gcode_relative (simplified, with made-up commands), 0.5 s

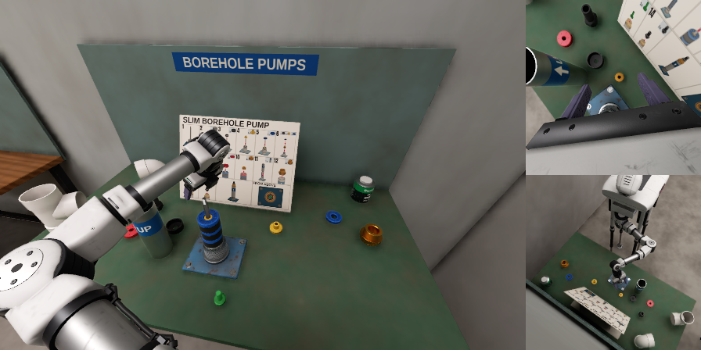R 750 265 216, 26 43 -87, 86 -52 0, 83. Base. Head 5 36. Camera 257 8 646, 80 7 -59, 9 -100 0

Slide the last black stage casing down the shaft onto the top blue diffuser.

G91 G1 X4.0 Y62.0 Z-66.7 A0.2 B0.0 C20.3 S83.3
